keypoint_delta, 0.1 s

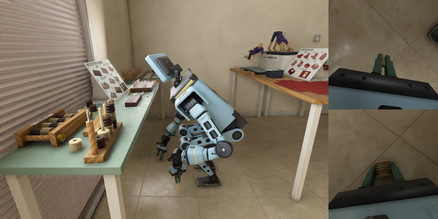R -105 1080 1654, -38 78 -50, -79 0 61, 40. L 55 886 1058, 0 100 0, 91 0 40, 9. Base. Camera 1109, -1 32 95, 100 5 0

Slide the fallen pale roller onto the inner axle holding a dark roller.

R502466503490498506508498493 L500500500492500496508500504 B500500500
